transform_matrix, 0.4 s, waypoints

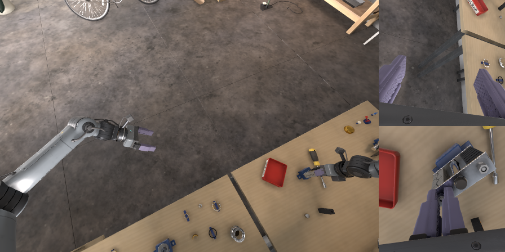R 287 -672 148, 0 1 -100, -10 -100 0, 9. L 462 170 260, -4 -80 -59, -89 -24 38, 94. Base. Camera 219 -3 971, 40 -2 -92, -4 -100 0
right matrix: 0.995 -0.096 0.000 0.287 -0.096 -0.995 0.005 -0.672 -0.001 -0.005 -1.000 0.148; gripper: 0.009
left matrix: 0.447 -0.894 -0.036 0.462 -0.544 -0.240 -0.804 0.170 0.710 0.379 -0.594 0.260; gripper: 0.094
base: 0.000 0.000 0.000

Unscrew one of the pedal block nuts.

right matrix: 0.727 0.687 0.005 0.289 0.687 -0.727 0.003 -0.671 0.006 0.001 -1.000 0.149; gripper: 0.024
left matrix: 0.447 -0.894 -0.036 0.462 -0.545 -0.240 -0.804 0.170 0.710 0.378 -0.594 0.260
